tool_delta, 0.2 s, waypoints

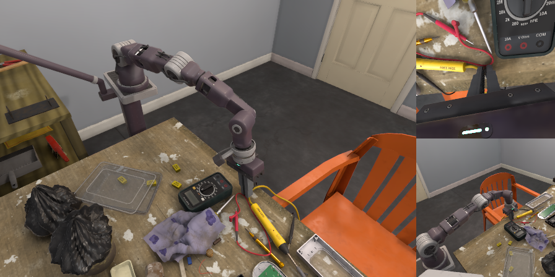R 122 662 487, 15 98 -11, -62 18 77, 8. Camera 683, 0 67 75, 100 0 0

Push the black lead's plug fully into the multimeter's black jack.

R500499495500500500492
